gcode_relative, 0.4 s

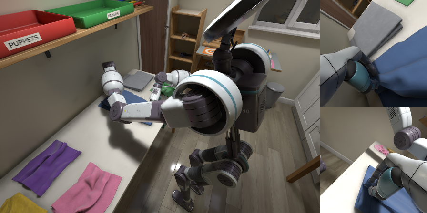R 481 12 844, -8 26 -96, -33 90 27, 13, tips 21 41 153, 30 74 155, 6 75 154. L 904 58 849, 15 32 -94, -33 91 26, 14, tips 21 -41 153, 30 -75 154, 6 -75 154. Base. Camera -85 609 1649, 47 -56 -68, -74 -67 4

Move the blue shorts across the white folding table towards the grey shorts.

T1 G91 G1 X2.1 Y-5.1 Z-0.3 A-1.9 B-0.7 C0.0 S20.0
T1 M100 (thumb) -0.1 -2.6 -0.2
T1 M100 (index) 0.0 2.7 0.0
T1 M100 (middle) 0.0 2.3 0.1
T2 G91 G1 X1.0 Y-5.3 Z0.2 A-2.0 B-0.4 C0.0 S21.8
T2 M100 (thumb) -0.1 2.2 -0.1
T2 M100 (index) 0.0 -2.3 0.0
T2 M100 (middle) 0.1 -3.0 0.0
